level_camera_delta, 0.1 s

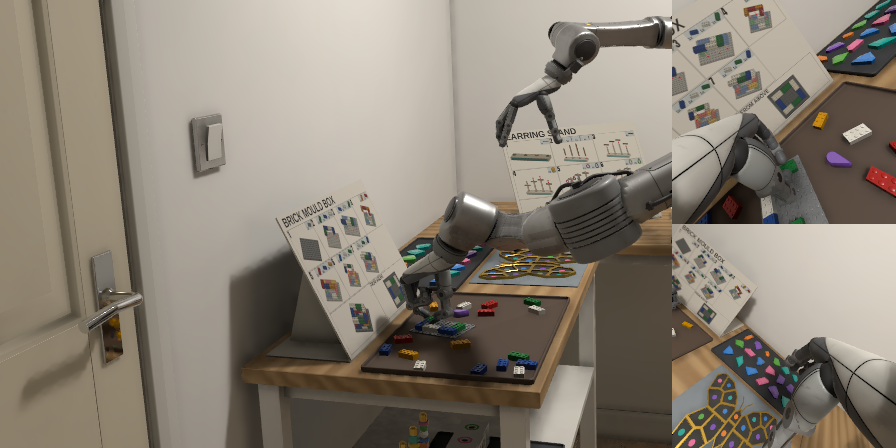R 427 231 2014, 0 100 0, -97 0 23, 104, tips 9 -10 133, 25 112 135, 7 113 135, -11 113 131. L 148 510 1609, 6 100 3, 81 -3 -58, 2, tips 18 -37 122, 19 -64 123, 7 -48 71, -11 -45 64. Camera 528, -1 19 98, 100 6 0

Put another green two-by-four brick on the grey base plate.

R500500500500500500500 L500499499500500500501t500501500i500499500m500500500r500500500
